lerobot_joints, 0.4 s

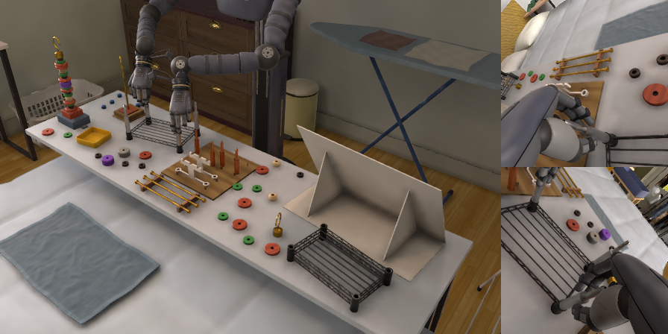R joints 36 35 -57 94 36 -53 22, 551 -123 98, 0 0 -100, 88 48 0, 15, tips 15 31 124, 24 62 125, 6 61 125, -10 40 66, -21 39 59. L joints 44 13 -58 71 6 -86 85, 624 128 100, 0 0 -100, -78 -63 0, 13, tips 15 -33 125, 24 -61 126, 6 -61 125, -10 -41 66, -22 -39 60. Torso joints 816. Base. Camera 1665 1278 982, -65 -51 -57, -62 79 0
{"right_j1.pos": 36.0, "right_j2.pos": 35.2, "right_j3.pos": -57.4, "right_j4.pos": 93.6, "right_j5.pos": 35.5, "right_j6.pos": -53.0, "right_j7.pos": 22.1, "right_grip.pos": 16, "right_thumb_x.pos": 14.7, "right_thumb_y.pos": 31.4, "right_thumb_z.pos": 124.5, "right_index_x.pos": 23.8, "right_index_y.pos": 62.0, "right_index_z.pos": 125.3, "right_middle_x.pos": 6.2, "right_middle_y.pos": 60.8, "right_middle_z.pos": 125.1, "right_ring_x.pos": -10.1, "right_ring_y.pos": 40.4, "right_ring_z.pos": 66.0, "right_little_x.pos": -21.2, "right_little_y.pos": 39.3, "right_little_z.pos": 59.4, "left_j1.pos": 44.4, "left_j2.pos": 13.4, "left_j3.pos": -58.2, "left_j4.pos": 71.4, "left_j5.pos": 6.2, "left_j6.pos": -86.0, "left_j7.pos": 85.4, "left_grip.pos": 14, "left_thumb_x.pos": 15.3, "left_thumb_y.pos": -32.9, "left_thumb_z.pos": 124.9, "left_index_x.pos": 23.6, "left_index_y.pos": -60.8, "left_index_z.pos": 125.6, "left_middle_x.pos": 5.8, "left_middle_y.pos": -61.0, "left_middle_z.pos": 125.4, "left_ring_x.pos": -9.9, "left_ring_y.pos": -40.6, "left_ring_z.pos": 66.1, "left_little_x.pos": -21.6, "left_little_y.pos": -38.6, "left_little_z.pos": 59.6, "t1.pos": 816.1, "forward.pos": 0.0, "left.pos": 0.0, "turn_left.pos": 0.0}

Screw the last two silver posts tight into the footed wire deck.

{"right_j1.pos": 30.2, "right_j2.pos": 27.6, "right_j3.pos": -51.9, "right_j4.pos": 96.3, "right_j5.pos": 12.7, "right_j6.pos": -69.3, "right_j7.pos": 50.1, "right_grip.pos": 0, "right_thumb_x.pos": 18.7, "right_thumb_y.pos": 62.7, "right_thumb_z.pos": 111.2, "right_index_x.pos": 21.4, "right_index_y.pos": 46.6, "right_index_z.pos": 119.9, "right_middle_x.pos": 5.2, "right_middle_y.pos": 46.7, "right_middle_z.pos": 118.2, "right_ring_x.pos": -10.0, "right_ring_y.pos": 40.4, "right_ring_z.pos": 63.0, "right_little_x.pos": -21.2, "right_little_y.pos": 39.3, "right_little_z.pos": 57.4, "left_j1.pos": 44.1, "left_j2.pos": 23.2, "left_j3.pos": -61.3, "left_j4.pos": 79.2, "left_j5.pos": 16.3, "left_j6.pos": -67.8, "left_j7.pos": 61.7, "left_grip.pos": 11, "left_thumb_x.pos": 15.4, "left_thumb_y.pos": -33.6, "left_thumb_z.pos": 124.9, "left_index_x.pos": 23.6, "left_index_y.pos": -59.2, "left_index_z.pos": 125.1, "left_middle_x.pos": 6.8, "left_middle_y.pos": -59.5, "left_middle_z.pos": 125.2, "left_ring_x.pos": -9.9, "left_ring_y.pos": -39.6, "left_ring_z.pos": 66.1, "left_little_x.pos": -21.3, "left_little_y.pos": -38.6, "left_little_z.pos": 59.7, "t1.pos": 815.6, "forward.pos": 0.1, "left.pos": 0.0, "turn_left.pos": 0.0}
